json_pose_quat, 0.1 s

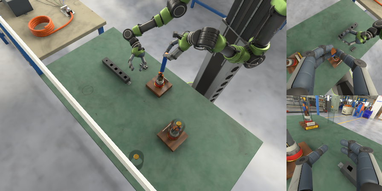R 558 -73 139, 44 86 -27, 89 -38 23, 31, tips 0 -25 145, 12 23 147, -12 24 147. L 441 61 356, 59 -25 -77, -39 -92 0, 4, tips 0 9 144, 12 -10 146, -12 -13 146. Base. Camera 822 608 1039, -22 -46 -86, -92 39 3
{"right": {"position": [0.558, -0.073, 0.139], "rotation": [0.249, -0.625, -0.496, -0.549], "gripper": 0.031, "thumb": [0.000, -0.025, 0.145], "index": [0.012, 0.023, 0.147], "middle": [-0.012, 0.024, 0.147]}, "left": {"position": [0.441, 0.061, 0.356], "rotation": [0.069, 0.921, -0.186, 0.336], "gripper": 0.004, "thumb": [0.000, 0.009, 0.144], "index": [0.012, -0.010, 0.146], "middle": [-0.012, -0.013, 0.146]}, "base": [0.000, 0.000, 0.000]}

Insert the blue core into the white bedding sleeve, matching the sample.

{"right": {"position": [0.557, -0.075, 0.139], "rotation": [0.250, -0.624, -0.495, -0.551]}, "left": {"position": [0.440, 0.059, 0.357], "rotation": [0.068, 0.921, -0.186, 0.336], "gripper": 0.000, "thumb": [0.000, -0.019, 0.126], "index": [0.012, 0.014, 0.132], "middle": [-0.012, 0.013, 0.132]}, "base": [0.002, 0.007, -0.014]}
